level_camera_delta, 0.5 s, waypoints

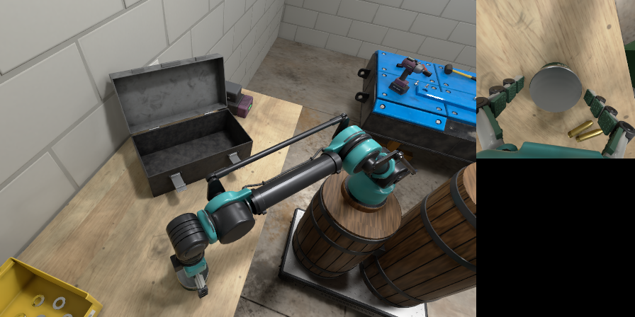R -63 794 232, 0 100 0, 48 0 -88, 116. Camera 824, 6 76 64, 100 -8 0

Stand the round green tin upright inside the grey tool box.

R500510500500500500460
